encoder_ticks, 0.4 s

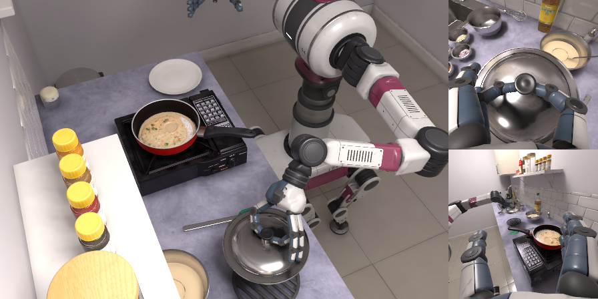R joints 169 71 35 142 17 -7 8, 407 -88 378, 40 91 -7, 92 -40 0, 126, tips 0 -75 145, 23 74 147, 0 74 147, -23 74 147. L joints 112 88 83 110 52 72 -37, 562 595 196, 63 43 -65, 50 -86 -8, 18, tips 0 22 129, 23 -78 145, 0 -15 131, -23 -81 144. Torso joints 211. Camera 867 1054 1176, -25 -59 -77, -92 40 0
3976,2861,2449,3665,2245,1969,2135,126,0,-75,145,23,74,147,0,74,147,-23,74,147,3327,3050,2994,3295,2645,2863,1630,18,0,22,129,23,-78,145,0,-15,131,-23,-81,144,211

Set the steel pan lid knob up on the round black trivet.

3977,2861,2448,3666,2245,1969,2135,126,0,-75,145,23,74,147,0,74,147,-23,74,147,3253,3058,2903,3275,2528,2775,1770,4,0,1,115,23,-78,145,0,15,107,-23,-77,146,211
